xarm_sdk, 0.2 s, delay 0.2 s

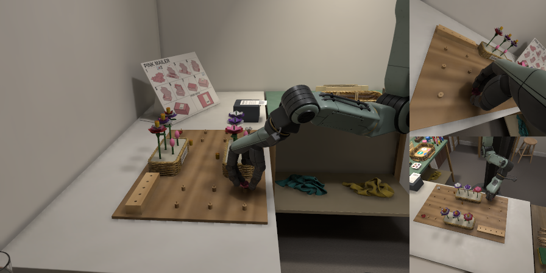R 337 379 821, 4 1 -100, 100 9 4, 21, tips 20 38 149, 31 78 150, 8 77 150, -14 49 76. Base. Camera -197 1060 1261, 67 -66 -34, -72 -70 -4
arm.set_servo_cartesian([337.1, 379.4, 821.2, 177.6, -0.2, 95.1])
arm.set_gripper_position(153)
arm.move_thumb(19.9, 37.6, 148.7)
arm.move_index(30.9, 78.4, 149.6)
arm.move_middle(8.4, 76.5, 150.2)
arm.move_ring(-13.6, 48.6, 76.3)
base.move(0.0, 0.0, 0.0)

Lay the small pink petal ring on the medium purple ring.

arm.set_servo_cartesian([340.7, 376.3, 866.1, 177.6, 0.0, 96.5])
arm.set_gripper_position(132)
arm.move_thumb(19.8, 39.2, 148.1)
arm.move_index(30.9, 77.3, 149.6)
arm.move_middle(8.4, 75.0, 149.3)
arm.move_ring(-13.6, 48.7, 75.9)
base.move(0.3, 0.0, 0.0)
